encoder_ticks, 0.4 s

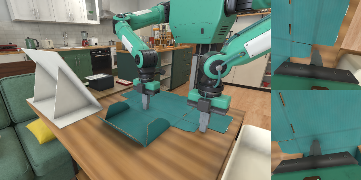R joints 78 1 -110 73 -97 67 -113, 570 85 15, 0 -1 -100, -14 99 -1, 0. L joints 87 52 -123 101 79 -56 61, 535 327 17, 1 0 -100, -15 99 0, 0. Torso joints 702. Base. Camera 957 504 303, -58 -74 -35, -78 62 -2
2935,2058,792,2876,949,2814,765,0,3038,2641,651,3197,2952,1414,2748,0,702,0,0,2048

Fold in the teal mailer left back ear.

2929,2057,788,2867,945,2808,760,0,3029,2632,653,3183,2959,1413,2747,0,701,0,0,2048
